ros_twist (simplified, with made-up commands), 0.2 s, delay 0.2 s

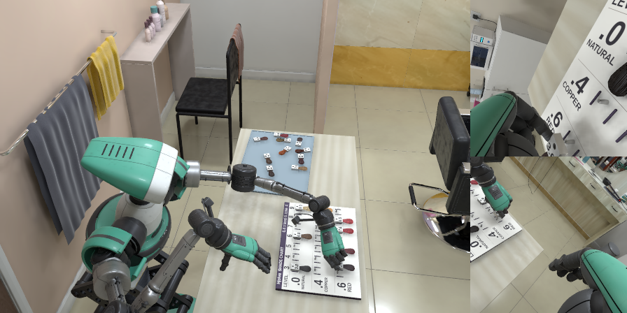R 502 -206 1171, 1 1 -100, 92 38 1, 96, tips 15 -12 123, 21 106 124, 4 106 125, -13 107 122, -28 104 102. L 752 107 895, 48 6 -87, -13 99 0, 11, tips 15 -28 124, 15 -64 125, 7 -45 63, -10 -43 56, -22 -42 51. Base. Camera 735 -1010 2191, -24 76 -61, 96 28 -2

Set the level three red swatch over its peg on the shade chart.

right_twist: {linear: {x: 0.000, y: 0.000, z: 0.000}, angular: {x: 0.00, y: 0.00, z: 0.00}}
right_gripper: {position: 0.096}
right_thumb: {thumb_x: 0.000, thumb_y: 0.000, thumb_z: 0.000}
right_index: {index_x: 0.000, index_y: 0.000, index_z: 0.000}
right_middle: {middle_x: 0.000, middle_y: 0.000, middle_z: 0.000}
right_ring: {ring_x: 0.000, ring_y: 0.000, ring_z: 0.000}
right_little: {little_x: 0.000, little_y: 0.000, little_z: 0.000}
left_twist: {linear: {x: 0.005, y: -0.009, z: -0.004}, angular: {x: 0.02, y: -0.01, z: -0.01}}
left_gripper: {position: 0.000}
left_thumb: {thumb_x: 0.000, thumb_y: 0.000, thumb_z: 0.000}
left_index: {index_x: 0.000, index_y: 0.000, index_z: 0.000}
left_middle: {middle_x: 0.000, middle_y: 0.000, middle_z: 0.000}
left_ring: {ring_x: 0.000, ring_y: 0.000, ring_z: 0.000}
left_little: {little_x: 0.000, little_y: 0.000, little_z: 0.000}
cmd_vel: {linear: {x: 0.000, y: 0.000}, angular: {z: 0.00}}
